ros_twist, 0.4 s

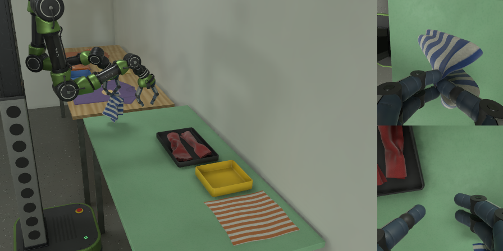R 520 -173 227, 0 0 -100, -100 6 0, 36, tips 0 -27 146, 12 26 147, -12 26 147. L 390 83 197, 0 0 -100, 100 1 0, 0, tips 0 5 143, 12 -7 145, -12 -7 145. Base. Camera -16 -2047 1014, 35 84 -43, 93 -37 3

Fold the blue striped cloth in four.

right_twist: {linear: {x: 0.000, y: 0.000, z: 0.000}, angular: {x: 0.00, y: 0.00, z: 0.00}}
right_gripper: {position: 0.036}
right_thumb: {thumb_x: 0.000, thumb_y: 0.000, thumb_z: 0.000}
right_index: {index_x: 0.000, index_y: 0.000, index_z: 0.000}
right_middle: {middle_x: 0.000, middle_y: 0.000, middle_z: 0.000}
left_twist: {linear: {x: -0.074, y: -0.009, z: 0.001}, angular: {x: 0.01, y: 0.01, z: 0.00}}
left_gripper: {position: 0.000}
left_thumb: {thumb_x: 0.000, thumb_y: 0.000, thumb_z: 0.000}
left_index: {index_x: 0.000, index_y: 0.000, index_z: 0.000}
left_middle: {middle_x: 0.000, middle_y: 0.000, middle_z: 0.000}
cmd_vel: {linear: {x: 0.000, y: 0.000}, angular: {z: 0.000}}
